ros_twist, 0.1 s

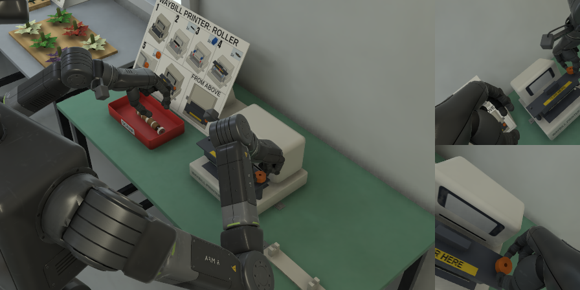R 515 -185 125, 0 1 -100, 94 -34 0, 12, tips 15 28 124, 15 66 125, 7 45 63, -10 41 57, -22 41 51. L 462 88 242, 25 -24 -94, -83 44 -34, 30, tips 14 -24 124, 24 -69 125, 6 -69 125, -10 -40 66, -22 -39 60. Base. Camera -303 -647 1052, 61 44 -66, 58 -81 -1

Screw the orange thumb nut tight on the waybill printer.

right_twist: {linear: {x: 0.000, y: 0.000, z: 0.000}, angular: {x: -0.02, y: 0.01, z: -0.62}}
right_gripper: {position: 0.000}
right_thumb: {thumb_x: -0.006, thumb_y: -0.082, thumb_z: 0.021}
right_index: {index_x: -0.010, index_y: 0.079, index_z: 0.020}
right_middle: {middle_x: 0.000, middle_y: 0.000, middle_z: 0.000}
right_ring: {ring_x: 0.000, ring_y: 0.000, ring_z: 0.000}
right_little: {little_x: 0.000, little_y: 0.000, little_z: 0.000}
left_twist: {linear: {x: 0.003, y: 0.004, z: -0.001}, angular: {x: 0.00, y: 0.00, z: 0.00}}
left_gripper: {position: 0.030}
left_thumb: {thumb_x: 0.000, thumb_y: 0.000, thumb_z: 0.000}
left_index: {index_x: 0.000, index_y: 0.000, index_z: 0.000}
left_middle: {middle_x: 0.000, middle_y: 0.000, middle_z: 0.000}
left_ring: {ring_x: 0.000, ring_y: 0.000, ring_z: 0.000}
left_little: {little_x: 0.000, little_y: 0.000, little_z: 0.000}
cmd_vel: {linear: {x: 0.000, y: 0.000}, angular: {z: 0.00}}
